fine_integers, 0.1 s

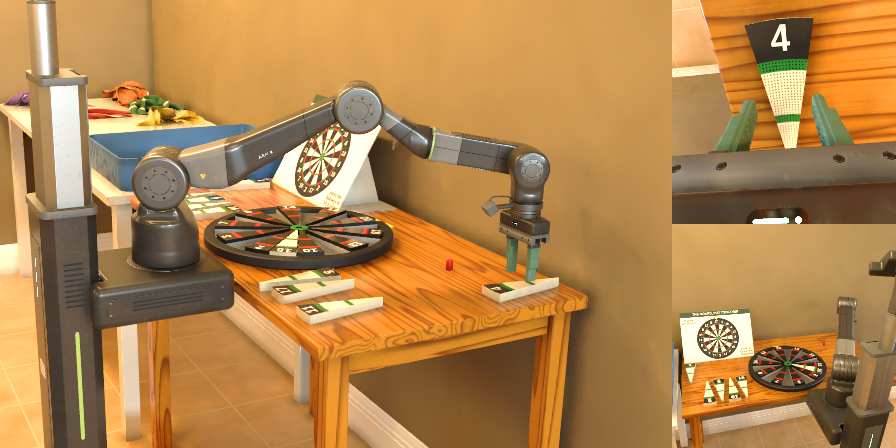R 704 -398 52, 0 0 -100, 1 100 0, 54. Base. Camera -553 -1919 700, 45 85 -28, 88 -47 2
70396,-39813,5197,165,31381,38,5401,0,0,0

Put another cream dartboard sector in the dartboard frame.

70411,-39639,5173,153,31378,31,5401,7,0,0
